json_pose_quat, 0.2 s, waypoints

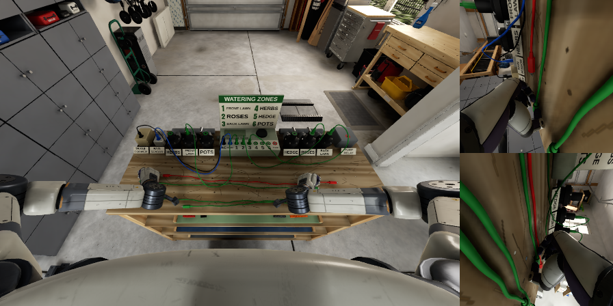R 407 -374 882, -3 -79 -62, 100 -3 0, 7, tips 17 31 106, 18 63 108, 6 43 74, -10 40 66, -21 39 60. L 439 392 883, 8 78 -62, -100 9 0, 7, tips 17 -31 106, 18 -63 108, 7 -44 75, -10 -40 66, -21 -39 60. Base. Head 0 53. Camera 124 0 1519, 60 0 -80, 0 -100 0
{"right": {"position": [0.407, -0.374, 0.882], "rotation": [0.304, 0.647, 0.625, -0.313], "gripper": 0.007, "thumb": [0.017, 0.031, 0.106], "index": [0.018, 0.063, 0.108], "middle": [0.006, 0.043, 0.074], "ring": [-0.010, 0.040, 0.066], "little": [-0.021, 0.039, 0.060]}, "left": {"position": [0.439, 0.392, 0.883], "rotation": [0.323, -0.606, 0.665, 0.293], "gripper": 0.007, "thumb": [0.017, -0.031, 0.106], "index": [0.018, -0.063, 0.108], "middle": [0.007, -0.044, 0.075], "ring": [-0.010, -0.040, 0.066], "little": [-0.021, -0.039, 0.060]}, "base": [0.000, 0.000, 0.000], "head": [-0.001, 0.926]}

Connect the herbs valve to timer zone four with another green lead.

{"right": {"position": [0.406, -0.374, 0.878], "rotation": [0.303, 0.647, 0.625, -0.314], "gripper": 0.003, "thumb": [0.017, 0.034, 0.106], "index": [0.019, 0.058, 0.108], "middle": [0.006, 0.044, 0.074], "ring": [-0.010, 0.040, 0.065]}, "left": {"position": [0.439, 0.392, 0.879], "rotation": [0.322, -0.605, 0.666, 0.294], "gripper": 0.003, "thumb": [0.018, -0.034, 0.106], "index": [0.018, -0.058, 0.107]}}
